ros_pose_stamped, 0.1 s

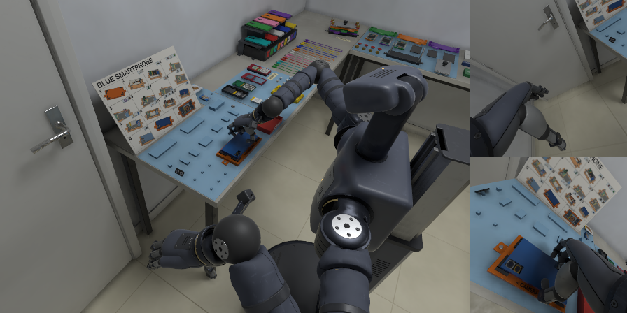R 466 -209 46, 0 -1 -100, 98 -17 0, 31, tips 16 16 108, 16 78 109, 6 44 74, -10 40 66, -21 39 59. L 365 405 219, 0 0 -100, -100 0 0, 96, tips 15 12 123, 21 -106 124, 4 -106 125, -13 -107 122, -28 -104 102. Base. Camera 203 635 800, 23 -68 -69, -93 -37 7
right_pose: {position: {x: 0.4659, y: -0.2094, z: 0.0462}, orientation: {x: 0.766, y: 0.643, z: -0.003, w: 0.002}}
right_gripper: {position: 0.0305}
right_thumb: {thumb_x: 0.0156, thumb_y: 0.0157, thumb_z: 0.1080}
right_index: {index_x: 0.0158, index_y: 0.0785, index_z: 0.1090}
right_middle: {middle_x: 0.0065, middle_y: 0.0439, middle_z: 0.0741}
right_ring: {ring_x: -0.0102, ring_y: 0.0399, ring_z: 0.0662}
right_little: {little_x: -0.0211, little_y: 0.0393, little_z: 0.0593}
left_pose: {position: {x: 0.3646, y: 0.4049, z: 0.2194}, orientation: {x: 0.707, y: -0.707, z: 0.000, w: 0.000}}
left_gripper: {position: 0.0960}
left_thumb: {thumb_x: 0.0151, thumb_y: 0.0120, thumb_z: 0.1231}
left_index: {index_x: 0.0211, index_y: -0.1057, index_z: 0.1242}
left_middle: {middle_x: 0.0040, middle_y: -0.1062, middle_z: 0.1253}
left_ring: {ring_x: -0.0125, ring_y: -0.1069, ring_z: 0.1215}
left_little: {little_x: -0.0281, little_y: -0.1044, little_z: 0.1022}
base: {forward: 0.0000, left: 0.0000, turn_left: 0.000}

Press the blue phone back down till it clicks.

right_pose: {position: {x: 0.4670, y: -0.2091, z: 0.0441}, orientation: {x: 0.766, y: 0.643, z: -0.003, w: 0.002}}
right_gripper: {position: 0.0216}
right_thumb: {thumb_x: 0.0157, thumb_y: 0.0187, thumb_z: 0.1080}
right_index: {index_x: 0.0158, index_y: 0.0745, index_z: 0.1080}
right_middle: {middle_x: 0.0065, middle_y: 0.0429, middle_z: 0.0741}
right_ring: {ring_x: -0.0102, ring_y: 0.0399, ring_z: 0.0652}
right_little: {little_x: -0.0211, little_y: 0.0382, little_z: 0.0593}
left_pose: {position: {x: 0.3646, y: 0.4050, z: 0.2194}, orientation: {x: 0.707, y: -0.707, z: 0.000, w: 0.000}}
